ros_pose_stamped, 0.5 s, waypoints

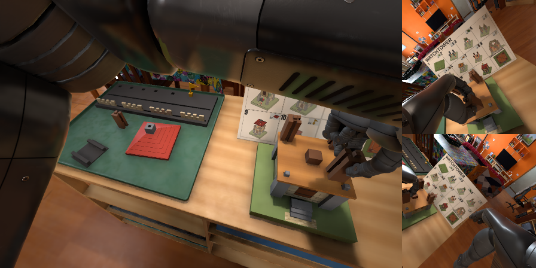R 429 -432 306, 0 0 -100, 98 22 0, 96, tips 15 -12 123, 21 106 124, 4 106 125, -13 107 122, -28 104 102. L 434 -180 178, 2 -2 -100, -100 7 -2, 19, tips 16 -28 124, 24 -62 126, 7 -62 125, -10 -43 56, -22 -42 51. Base. Camera 251 13 419, 65 16 -74, 17 -98 -6
right_pose: {position: {x: 0.4294, y: -0.4318, z: 0.3056}, orientation: {x: -0.625, y: -0.781, z: 0.000, w: 0.001}}
right_gripper: {position: 0.0960}
right_thumb: {thumb_x: 0.0150, thumb_y: -0.0121, thumb_z: 0.1231}
right_index: {index_x: 0.0211, index_y: 0.1056, index_z: 0.1242}
right_middle: {middle_x: 0.0040, middle_y: 0.1063, middle_z: 0.1253}
right_ring: {ring_x: -0.0125, ring_y: 0.1067, ring_z: 0.1216}
right_little: {little_x: -0.0281, little_y: 0.1044, little_z: 0.1022}
left_pose: {position: {x: 0.4339, y: -0.1800, z: 0.1782}, orientation: {x: -0.683, y: 0.731, z: -0.013, w: 0.001}}
left_gripper: {position: 0.0187}
left_thumb: {thumb_x: 0.0159, thumb_y: -0.0284, thumb_z: 0.1241}
left_index: {index_x: 0.0237, index_y: -0.0619, index_z: 0.1258}
left_middle: {middle_x: 0.0069, middle_y: -0.0624, middle_z: 0.1254}
left_ring: {ring_x: -0.0100, ring_y: -0.0433, ring_z: 0.0558}
left_little: {little_x: -0.0217, little_y: -0.0417, little_z: 0.0509}
base: {forward: 0.0000, left: 0.0000, turn_left: 0.000}

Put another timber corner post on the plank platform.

right_pose: {position: {x: 0.4288, y: -0.4314, z: 0.3069}, orientation: {x: -0.624, y: -0.781, z: 0.000, w: 0.000}}
right_thumb: {thumb_x: 0.0149, thumb_y: -0.0120, thumb_z: 0.1231}
left_pose: {position: {x: 0.4256, y: -0.2092, z: 0.1722}, orientation: {x: -0.675, y: 0.737, z: -0.017, w: 0.001}}
left_gripper: {position: 0.0038}
left_thumb: {thumb_x: 0.0182, thumb_y: -0.0476, thumb_z: 0.1180}
left_index: {index_x: 0.0221, index_y: -0.0510, index_z: 0.1227}
left_middle: {middle_x: 0.0062, middle_y: -0.0546, middle_z: 0.1222}
left_ring: {ring_x: -0.0102, ring_y: -0.0436, ring_z: 0.0556}
left_little: {little_x: -0.0213, little_y: -0.0417, little_z: 0.0509}
base: {forward: 0.0001, left: 0.0002, turn_left: 0.000}
